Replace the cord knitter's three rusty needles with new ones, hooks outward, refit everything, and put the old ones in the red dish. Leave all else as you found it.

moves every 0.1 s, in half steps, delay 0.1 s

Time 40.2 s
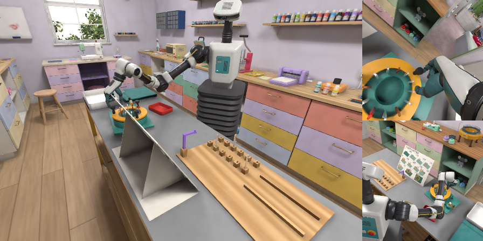C527 R404596483507600505420509441030t515517624i513581626m506543574r490540566l479539559e463584551

R530496482500514500500i503494499
R532496490500514500500i503491499
R534496498500514500500i503486499
R538496504500514498500i501484499
R538496512500516498500i500483499
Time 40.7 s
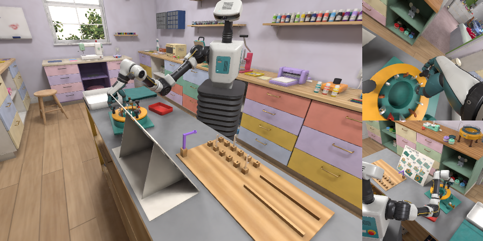C527 R412595479508600504413509452028t515517624i517577625m506543574r490540566l479539559e468588546

R520496530500516500500i499491499
R496498542500514500500i499502501
R470498532502514500500i499506501
R458498512502514500500i499506501
R472496500500510500500
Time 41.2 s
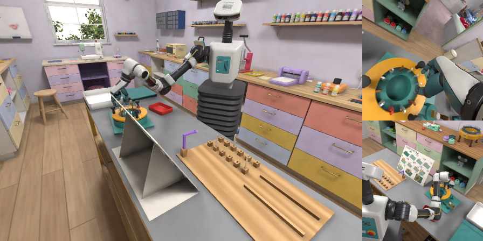C527 R408596486508600503407509465027t515517624i515575625m506543574r490540566l479539559e466587551

Ri500502500
hold
hold
hold
R502496500
R500496492500502500500
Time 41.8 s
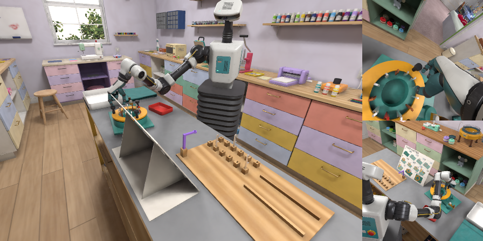C527 R407596486508600503406509467028t515517624i515576625m506543574r490540566l479539559e466587550

R498496478500510500500
R498496468500514500500
R502496468500516500500
R510496470498514500500
R518496474500514500500i502496500
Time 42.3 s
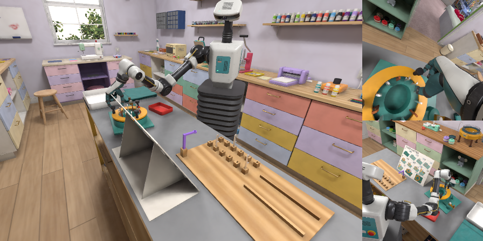C527 R406595481509600502403509477030t515517624i513581625m506543574r490540566l479539559e470586538

R524496478500514500500i502492500
R528496484500514500500i502488500
R534496490500514500500i502485500
R538496492500516500500i501483499
R534498510500518500500i500484498
